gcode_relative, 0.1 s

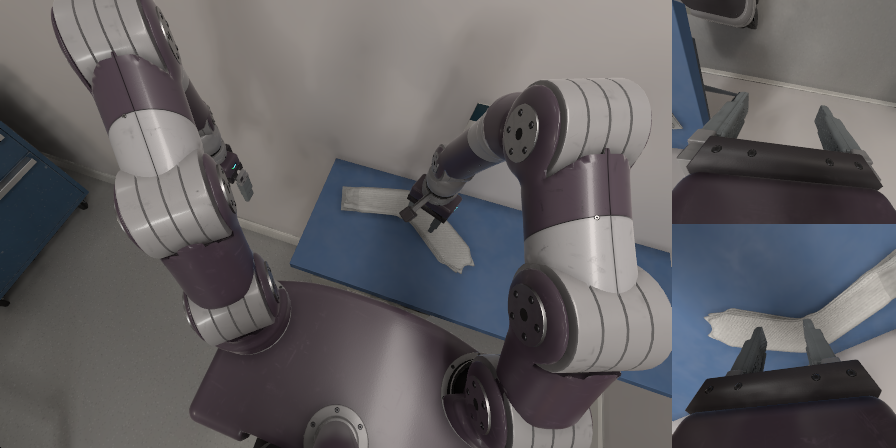R 411 -50 886, 3 2 -100, 35 94 3, 52. L 324 412 905, 0 0 -100, 0 100 0, 94. Base. Camera 2 23 1567, 43 15 -89, 33 -94 0

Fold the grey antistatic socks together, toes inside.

T1 G91 G1 X-5.3 Y-19.3 Z0.3 A0.2 B0.2 C-3.6 S52.4
